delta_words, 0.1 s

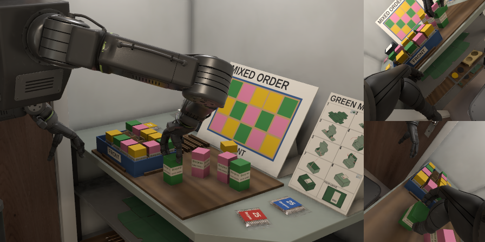R -25 586 1383, 0 100 0, -57 0 82, 49, tips 12 8 105, 20 70 105, 5 70 105, -8 34 55, -18 33 50. L -352 625 1467, -6 100 -5, -88 -8 -48, 81, tips 13 10 103, 18 -89 104, 3 -90 105, -11 -90 102, -24 -88 86. Base. Camera 678, 0 33 94, 100 0 0

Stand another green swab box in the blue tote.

R right 2 down 1 away 1 close 9t500505500i500495500m500495500r500500500l500500500 L right 0 tipaway 0 B500500500
